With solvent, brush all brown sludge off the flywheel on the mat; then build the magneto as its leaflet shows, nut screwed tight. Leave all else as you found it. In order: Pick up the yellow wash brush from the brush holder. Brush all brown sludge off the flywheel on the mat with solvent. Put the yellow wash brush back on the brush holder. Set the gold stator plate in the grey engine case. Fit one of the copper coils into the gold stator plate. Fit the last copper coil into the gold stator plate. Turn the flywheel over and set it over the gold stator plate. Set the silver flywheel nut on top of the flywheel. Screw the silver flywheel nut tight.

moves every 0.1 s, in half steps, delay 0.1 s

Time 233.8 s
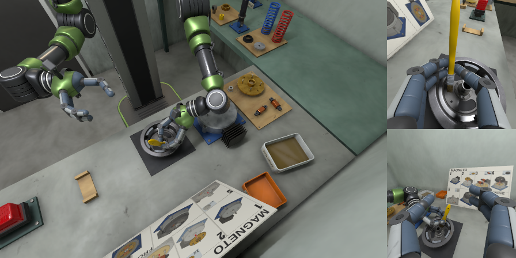C560 R437602326584500445445500416065t500458645i512541646m488541646e390611428 L474652322441547435426500567006t500511645i512489646m488488646e499590421

L507456504
L503432503497498501500
L506416502494492504500
L510410501489486507500
L517420506484476509500
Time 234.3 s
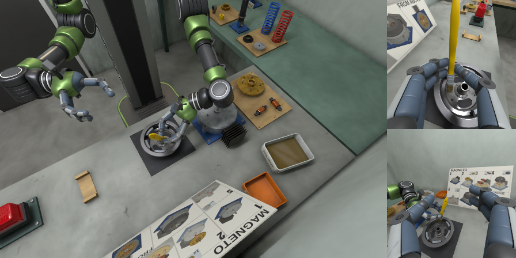C560 R437602326584500445445500416065t500458645i512541646m488541646e390611428 L476642322442546433424500566006t500511645i512489646m488488646e498594427

L520436511479470512500
L515460511482476509500
L509478510
L505492504495494503500
hold
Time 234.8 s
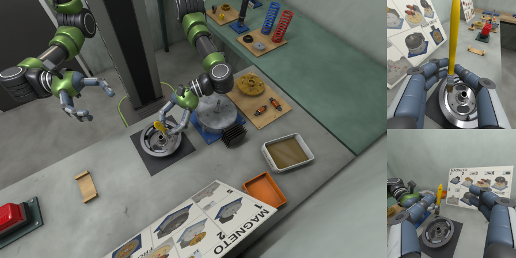C560 R437602326584500445445500416065t500458645i512541646m488541646e390611428 L479631323450536421416502554006t500511645i512489646m488488646e495601439

hold
L499500502
L499500504497498501500
L505500510492488504500
L513498517487476508500
L521494524482466511500
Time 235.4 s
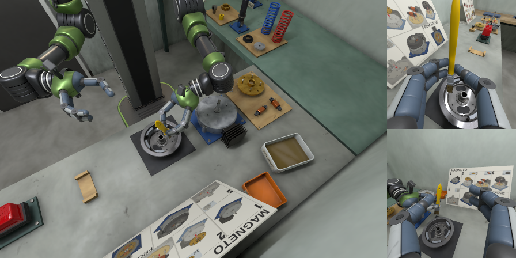C560 R437602326584500445445500416065t500458645i512541646m488541646e390611428 L480631323451534420415502552006t500511645i512489646m488488646e495602440

L525486527477460511500
L525480527477460511500
L523480527478462509500
L518484523482468509500
L513490519487476506500
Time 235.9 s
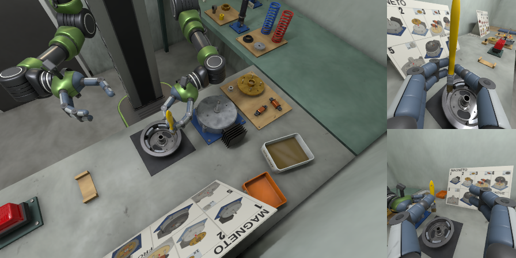C560 R437602326584500445445500416065t500458645i512541646m488541646e390611428 L484628327471520407405501530006t500511645i512489646m488488646e490608455

L508494513492486504500
hold
L501500503
hold
hold
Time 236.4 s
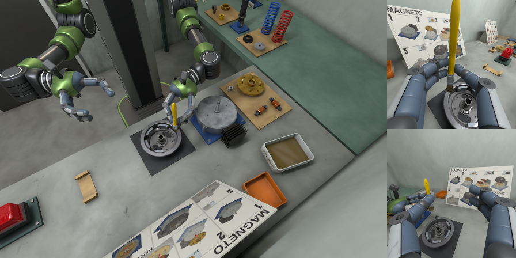C560 R437602326584500445445500416065t500458645i512541646m488541646e390611428 L487626329480514403402500520006t500511645i512489646m488488646e488610462

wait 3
R511506504500498500500t500509500i500492500m500492500
R526510504500494500500t500512500i500488500m500488500
R551520506502488501500t500512500i500488500m500488500
R573528510504482499500t500501500i500499500m500499500
R591534512506478500500t500507499i500495499m500495499
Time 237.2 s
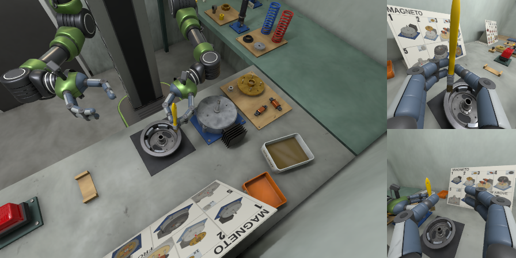C560 R440603327585500447447500415045t500469645i512531647m488531646e390611427 L486626329480514403402500520006t500511645i512489646m488488646e488610461

R602538511506476500500t500503500i500496500m500497500
R606540512506474500500t500504500m500496500
R607542513506474500500t500502500
R606540510506476500500t500511497i500492498m500492498
R603536507506478502500t500502500i500498500m500499500
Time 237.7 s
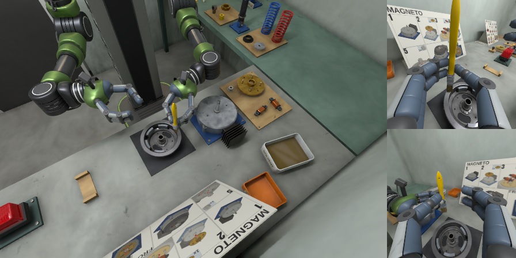C560 R460610329592502461461504408036t500474645i512526647m488527646e389611420 L486626329480514403402500520006t500511645i512489646m488488646e488610461

R597528499504482501500t500506499i500494499m500495499
R591520493t500495502i500503501m500502501
R578512488502494501500
R565506488t500501501i500498501m500498501
R547504491t500504500i500491500m500490500
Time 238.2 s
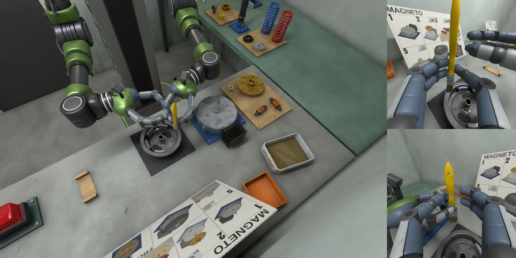C560 R479615329596503471471507404031t500476645i512524646m488524646e393611410 L486626329480514403402500520006t500511645i512489646m488488646e488610462

R532502494t500505500i500493500m500490500
R516502497t500505500i500495500m500495500
Rt500505500i500496500m500497500
R502500501t500502500i500498500
Rt500506497i500494498m500494498
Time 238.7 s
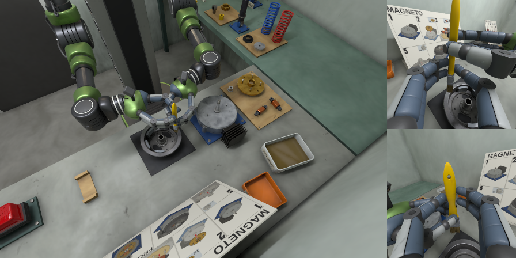C560 R485616327596503472472507404016t500483645i512516647m488516646e395610406 L486626329480514403402500520006t500511645i512489646m488488646e488610462

Rt500511495i500491496m500490496
Rm500491497
hold
Rt500511496i500491497m500491497
Rm500490497 Lt500485494i500515494m500513495
L501500504t500495498i500505498m500505498
L500500506t500501500i500499500m500499500
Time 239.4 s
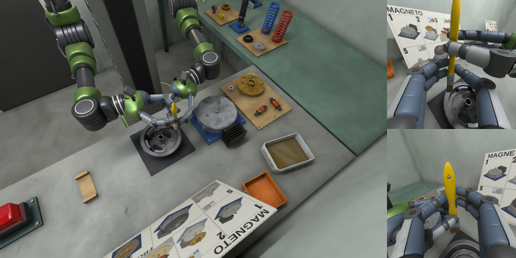C560 R485616327596504472471507404013t500484644i512514646m488514646e395610406 L486626329480514403402500520006t500511645i512489646m488488646e488610461

Lt500502500i500498500m500498500
L500500506t500503500i500497500m500497500
L501500511t500503500i500496500m500496500
Rt500509497m500492497 L502498520t500512500i500488500m500488500
L506496534t500515500i500486500m500486500
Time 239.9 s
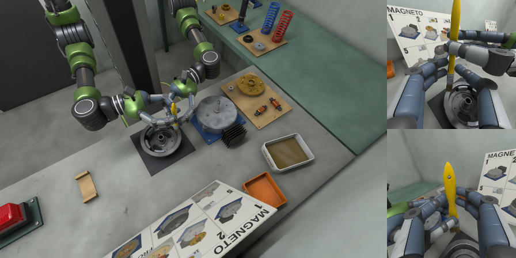C560 R485616327596504472472507404013t500484644i512514646m488514646e395610406 L487626330480514403402500520013t500515646i512485646m488485646e488610462

L508494545
Ri500493498 L508496545t500507500i500493501
L506496538
Li500498500
Rt500509497
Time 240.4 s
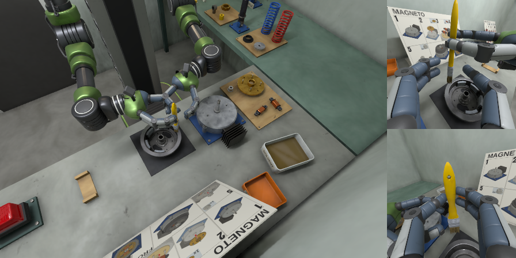C560 R485616327596503472472507404013t500484645i512514646m488514646e395610406 L488625337480514403402500520042t500530646i512471647m488471646e486611468

Rt500508497i500493497m500493497 L501500504
hold
hold
R499496502 L499496504
R499482502e500482500 L499484502e499482502
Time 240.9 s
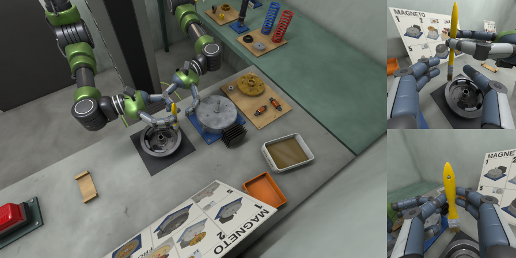C560 R485616327596504472471507404013t500484645i512514646m488514646e395610406 L488625338480514403402500520043t500531646i512470646m488471646e486611469

R499464502t500509497m500492497e500464500 L499464502e499464502
R499446502e500448500 L499448502e500448500
R499440502e500442500 L499440502e500442500
R499442502e500442500 L499442502e500442500
R499456502e500450500 L499456502e500450500
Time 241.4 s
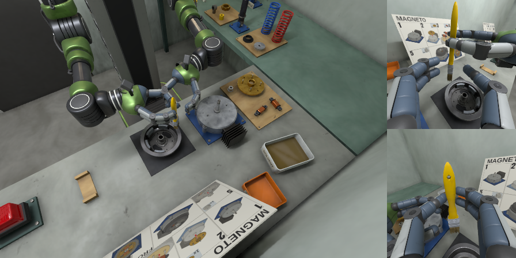C560 R485609327596504472472507404013t500484645i512514646m488514646e395604406 L488618338480514403402500520043t500531646i512470646m488471646e486605469

hold
hold
hold
hold
R495498496495498503500 L504502506503496503500
R491496490488496504500 L513504511506492506500
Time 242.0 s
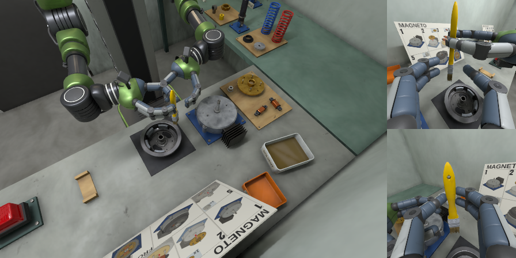C560 R485603327596504472471507404013t500484645i512514646m488514646e395598406 L488613338480514403402500520043t500531646i512470646m488471646e486598469

R482494477478492508500 L527510520513484511500
R475494466469490511500 L539514528518476515500
R468496458461488514500 L547516535523470520500
R463500452458486520500 L552518541524466523500
R460508451456486523500 L553518543525464525500
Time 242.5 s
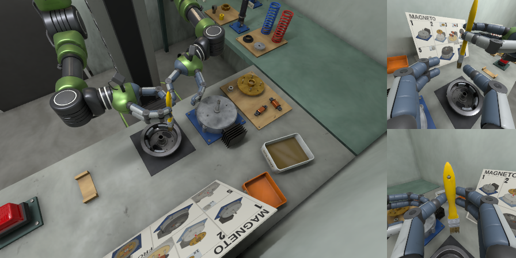C560 R482602323597505476476492403013t500484645i512514646m488514646e396597401 L494614342490521403401491509043t500531646i512470646m488471646e484599474

R458516450456484525500 L555518544525464525500
R459530452458484526500 L555518544527464528500
R460538455459484526500 L555520544527464528500
R461550459461482529500 L556520546525464527500
R463556465463482530500 L556520546525464527500
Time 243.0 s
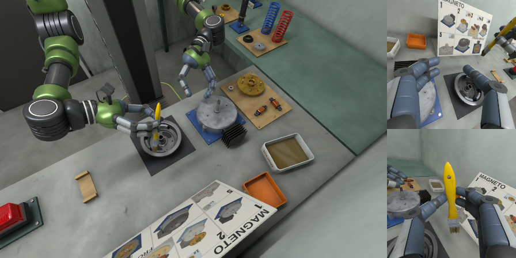C560 R475606313598514483490461408013t500484645i512514646m488514646e397594390 L505618350507538408405475482043t500531646i512470646m488471646e481599482

R465562471463480530500 L556520546525464527500
R466566476465478530500 L557520544525462527500
R467568480465474530500 L557522543525462527500
R468566483466472531500 L559522543523462527500
R467564487466472531500 L559522543523464527500
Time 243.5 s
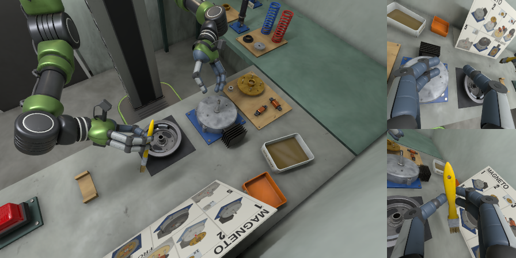C560 R468618307595529492511439421013t500484645i512514646m488514646e398591382 L516623359519555419419463455043t500531646i512470646m488471646e478598487

R465560490469470530500 L559522545523462527500
R462558494471468530500 L559524545523462527500
R460552493471466528500 L559524545523462527500
R458548492473466529500 L559524545523462527500
R454544491473466529500 L559524545523462527500
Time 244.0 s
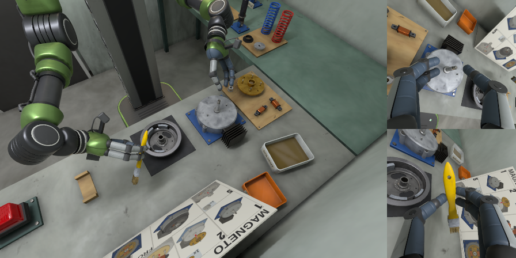C560 R461630305589546503539429441013t500484645i512514646m488514646e399588377 L528627368526571435440459431043t500531646i512470646m488471646e476598488

R451538490475466530500 L559526545523460527500
R446532490475464530500 L559526545521460526500
R443526487477464530500 L557526544521460526500
R440522484477464530500 L556526546520460528500
R436518483477464530500 L554528546522462529500
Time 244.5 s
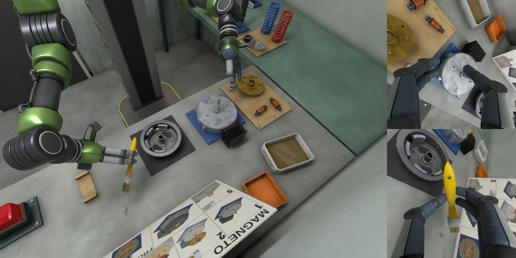C560 R451638303576563513563431465013t500484645i512514646m488514646e400586373 L540632376526584453468461414043t500531646i512470646m488471646e477599486

R434516482477464532500 L554528546523462527500
R432514482477466532500 L555528544523462527500
R431512479477466532500 L553528543523460525500
R429512478477466532500 L553528543523460525500
R429514478476466534500 L551528542523460525500
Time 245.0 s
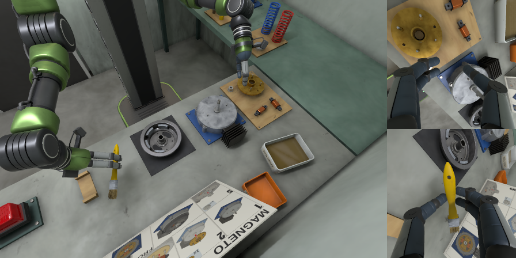C560 R438642299557580518582443492013t500484645i512514646m488514646e401585371 L550638385519594472498472404043t500531646i512470646m488471646e481599480

R429516480476468534500 L551526542523460525500
R430520483476468534500 L551524542523462525500
R433520486476468534500 L547520541522462522500
R436522489476466534500 L544516540521464520500
R440524490478466533500 L535514533518470516500
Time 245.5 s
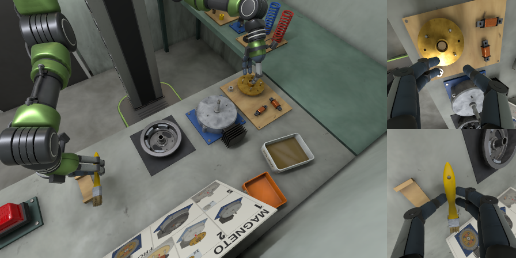C560 R424645294534593515591463519013t500484645i512514646m488514646e400586374 L560643394508599490527489404043t500531646i512470646m488471646e488599474

R441524493478466533500m500491497 L526508523513478511500
R443524494478466533500 L516506516508486507500
R447524495481466532500
R454532497484470528500
R465542497486474523500
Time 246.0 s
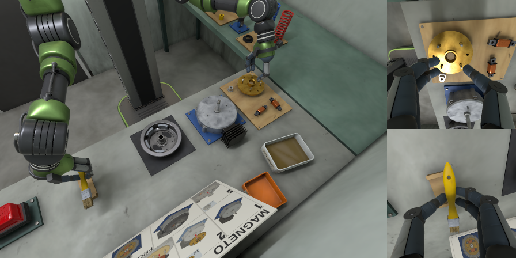C560 R412650292511599506589488544013t500484645i512514646m488514646e400590380 L565645398500600500541499409043t500531646i512470646m488471646e492598471

R477554499
R487556500495490509500
R493548502
R497536503
R499520502
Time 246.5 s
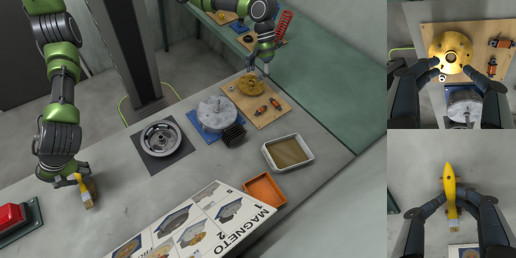C560 R407659291500600501584500555013t500484645i512514646m488514646e399591383 L565645399500600500542500409043t500531646i512470646m488471646e492598470

hold
R499504502
hold
hold
Rt500504498i500497499m500496498 L499510502
Rt500499500i500499500m500499500 L499522502
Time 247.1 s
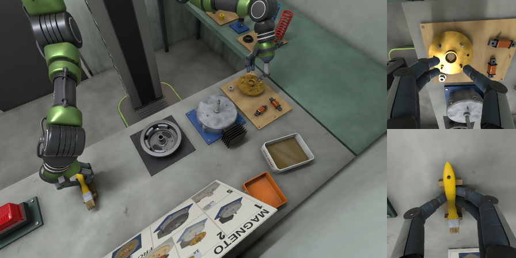C560 R407661292499600501584500555013t500484645i512514646m488513646e399591383 L565645399500600500542500409043t500531646i512470646m488471646e492598470

Rt500499500i500501500m500502500 L499538502
Rt500498500i500503500m500503500 L501550503
Rt500497500i500504500m500504500 L501556503
R499500502t500492500i500508500m500509500 L501554503t500495500i500504500m500503500
R499490502t500494500i500508500 L499542502t500488500i500512500m500511500
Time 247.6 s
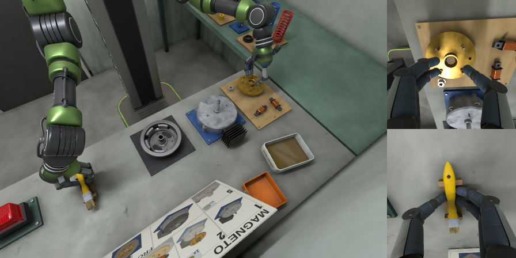C560 R407661292499600501584500555019t500481645i512517646m488516646e399591383 L565652399500600500542500409043t500531646i512470646m488471646e492598471

R499476502t500496500m500506500 L499530502
R499454502 L499518502t500494498i500504499m500504499
R499432502t500499500m500502500 Lt500488495i500508497m500509497
R500418500 Lt500481491i500514495m500514495
R499414502 Lt500480492i500515495m500515495
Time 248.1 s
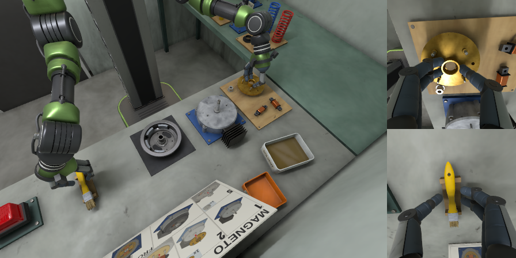C560 R407656292499600501584500555033t500475645i512525646m488525646e399591384 L565657399500600500542500409026t500522645i512478646m488478646e492598471

R499426502 Lt500480492i500516495m500516495
R499444502 Lt500481492
R499466502
hold
hold
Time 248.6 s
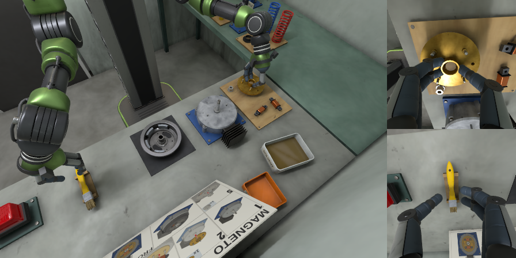C560 R407642292499600501584500555034t500474645i512525646m488525646e399591384 L565657399500600500542500409025t500520644i512478646m488479646e492598471

hold
hold
L497494501
L497482501
L495464496500506500500
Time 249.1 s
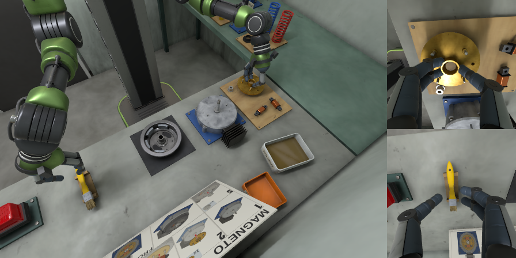C560 R407641292499600501584500555034t500474645i512525646m488525646e399591384 L565657399500600500542500409025t500520644i512478646m488479646e492598471

L491448490500512500500
L482442479500524500500
L470444469500534500500
L463452460500542500500
L458458456500546500500t500482493i500517494m500517494
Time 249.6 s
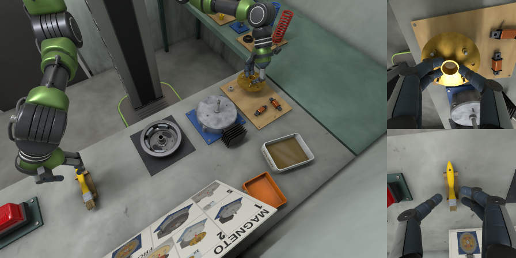C560 R407641292499600501584500555034t500474645i512525646m488525646e399591384 L562648395500600500530500405025t500520644i512478646m488478646e493598470

L456464456500548500500
L453470457500550500500
L451472456500552500500
L451472456499552502500
L451470456499552502500
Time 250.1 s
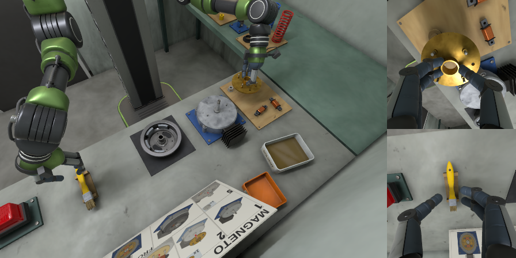C560 R407641292499600501584500555034t500474645i512525646m488525646e399591384 L554641386501600501497501400025t500520644i512478646m488479646e495597466

L451468456499550502500
L451464456500550500500
L453460457499550502500
L455456458499550502500
L458452456499550502500
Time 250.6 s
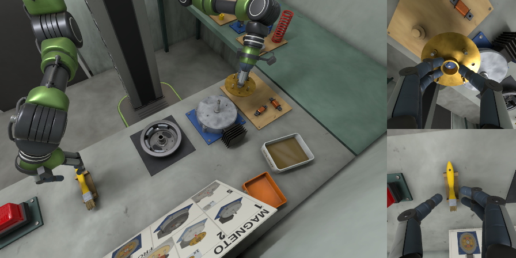C560 R407641292499600501584500555034t500474645i512525646m488525646e399591384 L545635377500600500464500407025t500520644i512478646m488479646e497596460

L458454456500552500500
L458458456500552500500
L456466456500552500500
L456476456500550500500
L450490456500550500500
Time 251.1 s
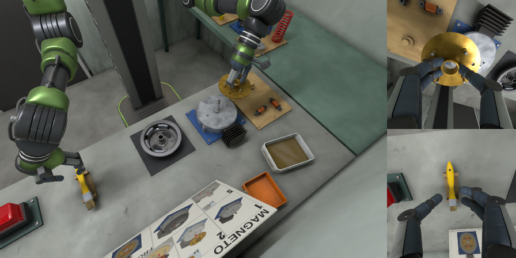C560 R407641292499600501584500555034t500474645i512525646m488525646e399591384 L537627368501600500434501425025t500520644i512478646m488479646e501593452

L448502455500550500500
L443518456499548502500
L444530458499546502500
L452546467499536502500
L463558477499526502500
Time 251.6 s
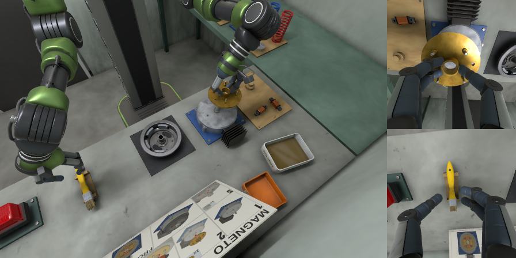C560 R407641292499600501584500555034t500474645i512525646m488525646e399591384 L526629359500600500413500450025t500520644i512478646m488479646e502590444

L479568489499516502500
L489570494
L496562499498502499500
L499548502
L499528502
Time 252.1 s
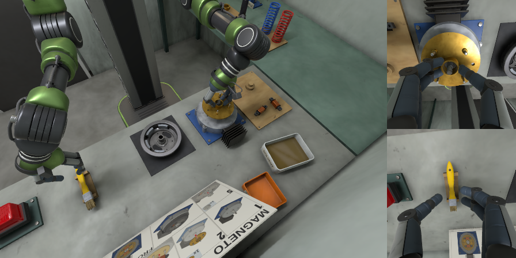C560 R407641292499600501584500555034t500474645i512525646m488525646e399591384 L523641357500600500409500458025t500520644i512478646m488479646e501589441

hold
hold
hold
Lt500483494i500518493
hold
hold
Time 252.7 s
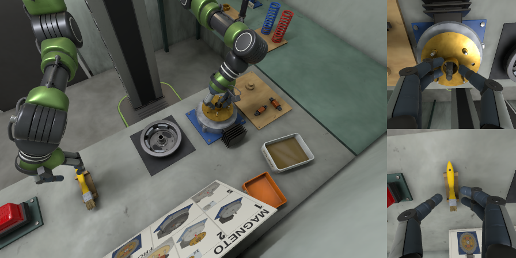C560 R407641292499600501584500555034t500474645i512525646m488525646e399591384 L523644357500600500409500458025t500520644i512478646m488479646e501589442

L499502504501500496500
L498502506504500493500
L498504506
L499506504
L499512502
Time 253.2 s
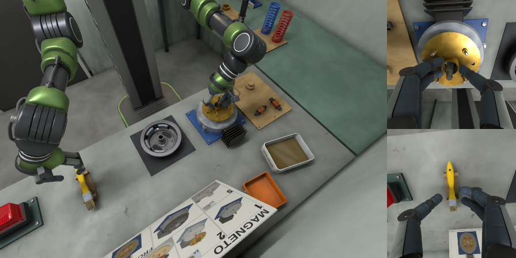C560 R407641292499600501584500555034t500474645i512525646m488525646e399591384 L523644357502600501409503458025t500521644i512479645m488479646e500589442

L499518502
L499520502
L499520502
L499518502
L499514502
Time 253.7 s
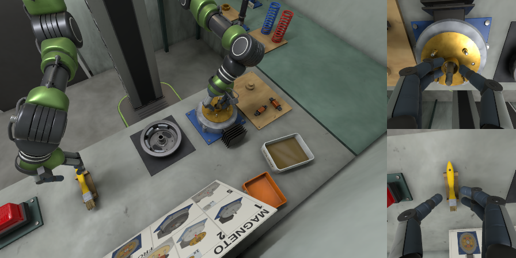C560 R407641292499600501584500555034t500474645i512525646m488525646e399591384 L523647357503600502409503458025t500521644i512479645m488479646e500589442

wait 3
Lt500486496i500513496m500513496
L499500502t500495499i500504499m500504499
Lt500501500i500499500m500499500
L499498502t500502500i500498500m500498500
L499490502t500503500i500497500m500497500
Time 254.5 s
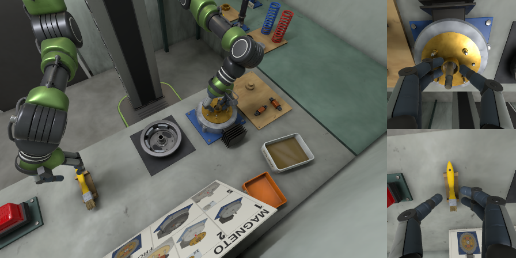C560 R407641292499600501584500555034t500474645i512525646m488525646e399591384 L523648357503600502409503458028t500522645i512477646m488477646e500589442

L499476502t500504500i500496500m500496500
L499450502t500506500i500494500m500494500
L501430503i500496500m500496500
L516426497498496499500t500512500i500489500m500489500
L535440495497490501500t500519501i500482501m500482501
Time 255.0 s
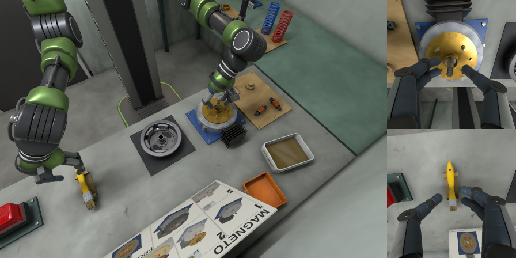C560 R407641292499600501584500555034t500474645i512525646m488525646e399591384 L523640357503600502409503458041t500529645i512471646m488471646e500589442

L568472493497482501500t500519501i500482501m500481501
L594504496499476502500m500487500
L616532505499472502500
L627546517499472502500
L631552531499470502500
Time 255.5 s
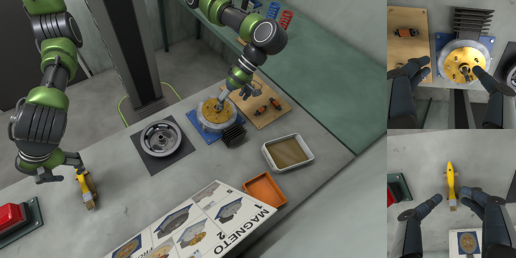C560 R407641292499600501584500555034t500474645i512525646m488525646e399591384 L538638356502600501416502446081t500549646i512452647m488451647e506587439

L631552538499470502500
L627552543499470502500
L619548540498472499500
L598540535498478499500
L571530526496484499500
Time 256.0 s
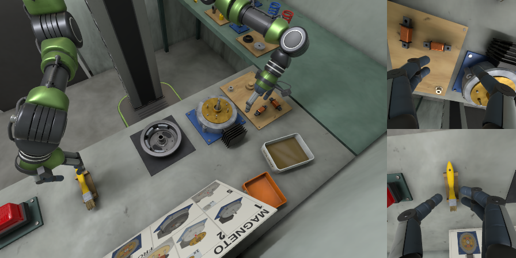C560 R407641292499600501584500555034t500474645i512525646m488525646e399591384 L563648363500600501428500431081t500550646i512452647m488451647e517582439

L541518516498490499500
L520508509
hold
hold
hold
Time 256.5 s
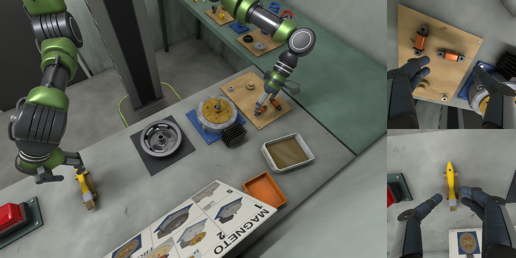C560 R407641292499600501584500555034t500474645i512525646m488525646e399591384 L570650366500600500432500427081t500550646i512452647m488451647e522580439

hold
L497510501
L497522501
L497538501
L498550499499500497500
L500556500
L500552500t500497500i500503500m500504500
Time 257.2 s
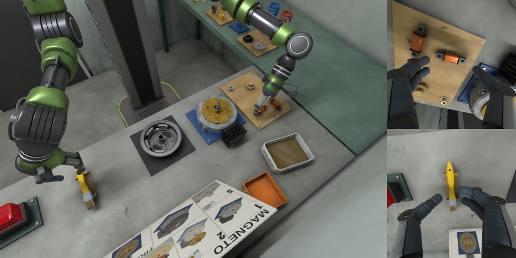C560 R407641292499600501584500555034t500474645i512525646m488525646e399591384 L570655366500600500432500427081t500550646i512452647m488451647e523579438

L499542502t500490500i500504500m500510500
L499530502m500505500
L499518502t500496500i500504500m500505500
Lt500498500i500504500m500504500
Lt500500499i500504500
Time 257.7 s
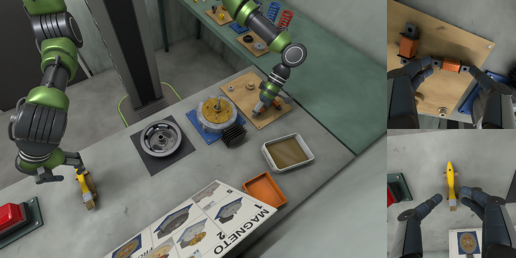C560 R407641292499600501584500555034t500474645i512525646m488525646e399591384 L570663366501600500432500427068t500541646i512456647m488458647e525577436

Lt500497500i500501500m500502500
Lt500491498i500506499m500505499
Lt500485498i500510499m500509499
Lt500488498i500511499
hold
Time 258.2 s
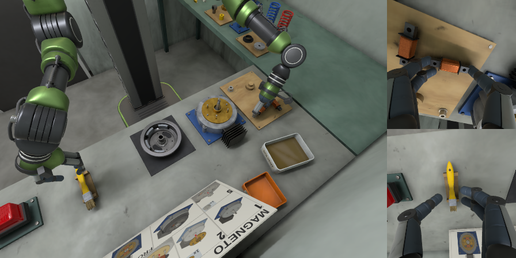C560 R407641292499600501584500555034t500474645i512525646m488525646e399591384 L570663366501600500432500427059t500537645i512456647m488466646e525577436

L499500502t500496500i500509500m500500501
L499492502t500497500i500507499m500497500
L497480501t500498500i500507500m500496500
L490460499499500502500t500498500i500506500
L479444493501502503500t500499500i500505500m500497500
L454432485501506504500
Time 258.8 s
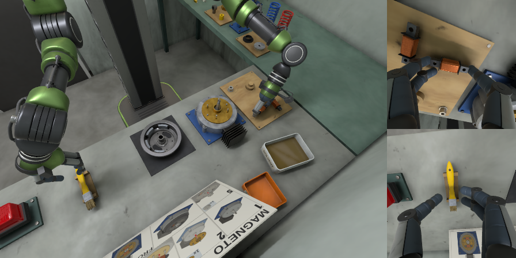C560 R407641292499600501584500555034t500474645i512525646m488525646e399591384 L570661366501600500432500427061t500538645i512456647m488465646e524578437

L429430478501508504500
L406430471501510504500i500504500
L393434466501510504500
L386438462500510500500
L382444461499510497500i500505500
